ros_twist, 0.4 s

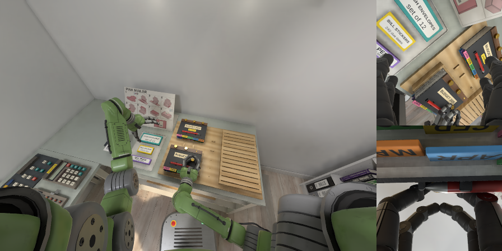R 433 -31 122, 92 -23 -32, 24 97 0, 15, tips 19 -16 146, 18 15 146, -18 7 143, -18 -7 144. L 570 240 235, 24 -28 -93, 59 -72 37, 126, tips 18 74 147, 18 -74 147, -18 -74 147, -18 74 147. Base. Camera 109 0 837, 63 -1 -77, -1 -100 0

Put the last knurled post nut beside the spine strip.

right_twist: {linear: {x: 0.000, y: 0.000, z: 0.000}, angular: {x: 0.00, y: 0.00, z: 0.00}}
right_gripper: {position: 0.022}
right_thumb: {thumb_x: 0.000, thumb_y: -0.014, thumb_z: 0.002}
right_index: {index_x: 0.000, index_y: 0.016, index_z: 0.002}
right_middle: {middle_x: 0.000, middle_y: 0.017, middle_z: 0.002}
right_ring: {ring_x: 0.000, ring_y: -0.017, ring_z: 0.002}
left_twist: {linear: {x: 0.000, y: 0.000, z: 0.000}, angular: {x: 0.00, y: 0.00, z: 0.00}}
left_gripper: {position: 0.126}
left_thumb: {thumb_x: 0.000, thumb_y: 0.000, thumb_z: 0.000}
left_index: {index_x: 0.000, index_y: 0.000, index_z: 0.000}
left_middle: {middle_x: 0.000, middle_y: 0.000, middle_z: 0.000}
left_ring: {ring_x: 0.000, ring_y: 0.000, ring_z: 0.000}
cmd_vel: {linear: {x: 0.000, y: 0.000}, angular: {z: 0.000}}
